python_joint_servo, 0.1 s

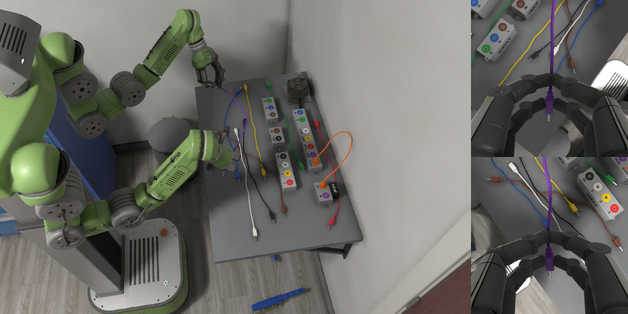R joints -13 -18 88 62 72 -141 112, 511 -23 184, 27 35 -90, 82 -58 2, 0, tips 18 -6 143, 18 4 143, -18 10 145, -18 -12 145. L joints 31 -9 95 36 97 -157 86, 511 328 184, 27 -35 -90, -82 -58 -2, 0, tips 18 7 144, 18 -3 142, -18 -10 145, -18 12 145. Torso joints 682. Base. Camera 497 -738 1246, 3 56 -82, 99 -14 -6
right.servo_j([-0.233, -0.313, 1.534, 1.076, 1.260, -2.467, 1.959])
right.gripper.move(0.000)
right.move_thumb(0.018, -0.006, 0.143)
right.move_index(0.018, 0.004, 0.143)
right.move_middle(-0.018, 0.010, 0.145)
right.move_ring(-0.018, -0.012, 0.145)
left.servo_j([0.543, -0.149, 1.658, 0.627, 1.691, -2.734, 1.499])
left.gripper.move(0.000)
left.move_thumb(0.018, 0.007, 0.144)
left.move_index(0.018, -0.003, 0.142)
left.move_middle(-0.018, -0.010, 0.145)
left.move_ring(-0.018, 0.012, 0.145)
torso.move(0.682)
base.move(0.000, 0.000, 0.000)

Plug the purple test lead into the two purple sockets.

right.servo_j([-0.228, -0.306, 1.529, 1.099, 1.233, -2.402, 1.991])
right.move_thumb(0.018, 0.009, 0.135)
right.move_index(0.018, -0.017, 0.130)
right.move_middle(-0.018, -0.019, 0.128)
right.move_ring(-0.018, 0.018, 0.128)
left.servo_j([0.551, -0.141, 1.669, 0.622, 1.692, -2.667, 1.545])
left.move_thumb(0.018, -0.009, 0.134)
left.move_index(0.018, 0.018, 0.129)
left.move_middle(-0.018, 0.019, 0.128)
left.move_ring(-0.018, -0.019, 0.128)
